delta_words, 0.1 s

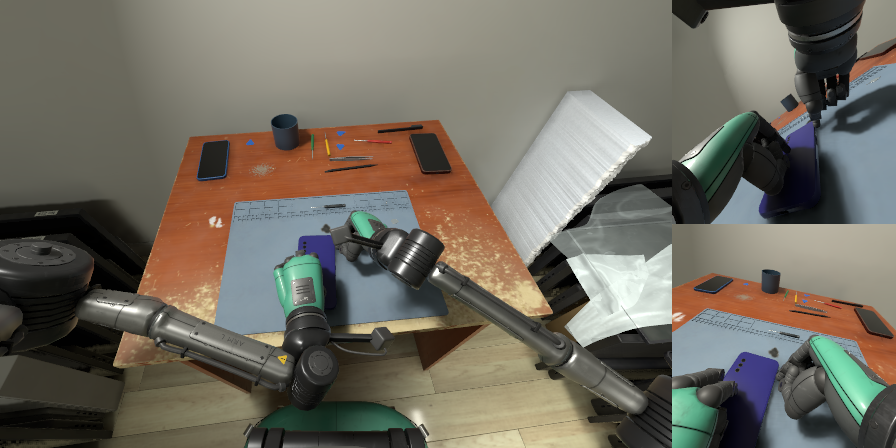R 7 483 311, -46 88 9, 4 -8 100, 0, tips 21 44 80, 17 48 124, 6 43 74, -10 40 66, -22 39 60. L -53 482 260, -11 79 60, 15 61 -78, 0, tips 21 -44 80, 16 -55 126, 6 -44 74, -10 -40 67, -22 -39 60. Base. Head 0 44. Camera 1259, 0 80 61, 100 0 0

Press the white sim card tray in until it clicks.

R left 4 down 1 tipleft 1t500500500i499504502m500500500r500500501l500500501 L left 2 down 12 away 3 tipnear 1t500500501i502512496m500500501r500500500l500500501 B500500500 E500500
